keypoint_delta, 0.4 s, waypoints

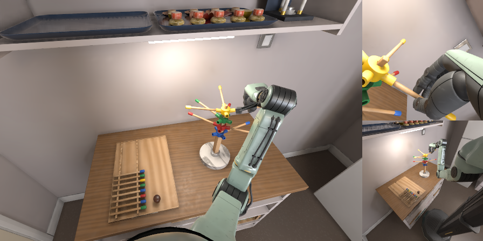R 302 435 556, 22 92 32, 1 -33 94, 5, tips 19 40 148, 31 64 150, 8 65 150, -13 52 68. Base. Head -11 43. Camera 821, 0 68 73, 100 0 0

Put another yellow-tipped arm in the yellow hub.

R492502500500497505500501496t503512496i499493498m499495498r500499500
